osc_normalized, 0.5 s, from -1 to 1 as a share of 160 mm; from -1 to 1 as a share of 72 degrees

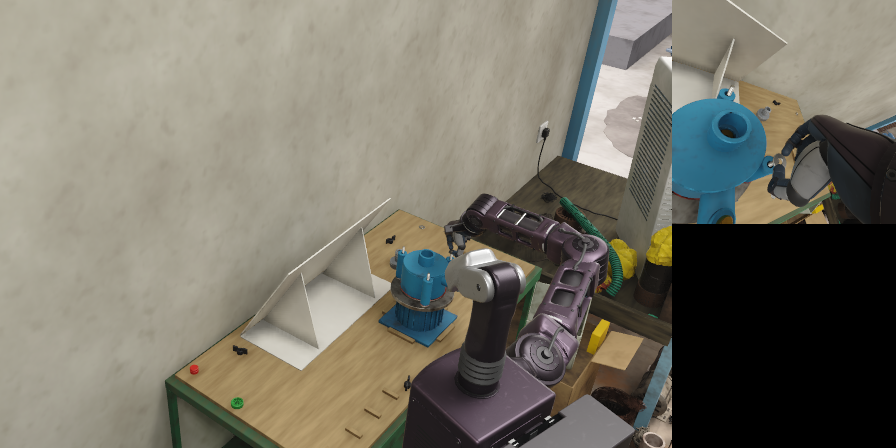R 542 -466 214, -1 1 -100, 92 -40 -1, 7, tips 15 24 91, 15 51 92, 5 38 54, -8 35 48, -18 34 44. Base. Camera -449 673 1238, 66 -51 -54, -59 -81 5

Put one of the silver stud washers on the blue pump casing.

[-0.002, -0.003, -0.071, 0.000, 0.000, 0.000, 1.00, -0.006, -0.003, 0.003, -0.005, 0.011, 0.005, 0.000, 0.000, 0.000, 0.000, 0.000, 0.000, 0.000, 0.000, 0.000, 0.000, 0.000, 0.000]
